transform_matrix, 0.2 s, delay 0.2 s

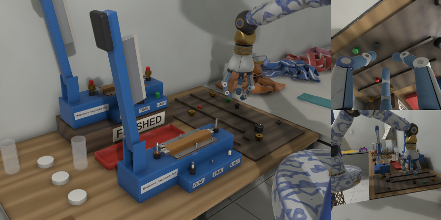R 574 152 75, -1 0 -100, -91 41 1, 38, tips 0 -31 147, 21 12 146, -22 13 146. Base. Camera -494 504 528, 90 -8 -43, -8 -100 3
matrix: -0.410 -0.912 -0.013 0.574 -0.912 0.410 0.003 0.152 0.003 0.013 -1.000 0.075; gripper: 0.038; thumb: 0.000 -0.031 0.147; index: 0.021 0.012 0.146; middle: -0.022 0.013 0.146
base: 0.000 0.000 0.000

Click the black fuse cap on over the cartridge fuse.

matrix: -0.410 -0.912 -0.008 0.600 -0.912 0.410 0.002 0.139 0.001 0.009 -1.000 0.064; gripper: 0.029; thumb: 0.000 -0.023 0.147; index: 0.019 0.011 0.146; middle: -0.018 0.010 0.147
